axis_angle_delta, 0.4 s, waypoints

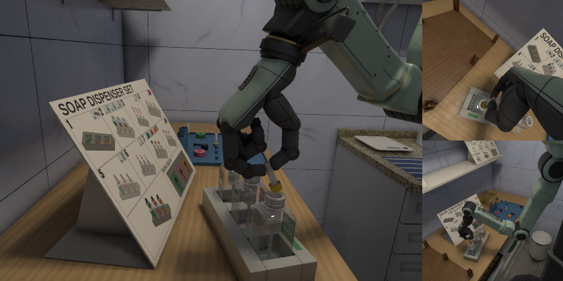R 372 344 171, -32 -15 -94, 84 41 -35, 0, tips 23 42 128, 25 66 131, 8 53 80, -14 50 72. Base. Camera 295 766 341, 36 -89 -28, -92 -39 4

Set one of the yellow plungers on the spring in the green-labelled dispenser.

position: 0.0 0.0 -0.8; rotation: 0.40 -0.92 0.01 1.0; thumb: 0.0 0.2 -0.1; index: 0.0 -0.3 -0.1; middle: 0.0 0.0 0.0; ring: 0.0 -0.1 0.0
base: 0.0 0.0 0.0
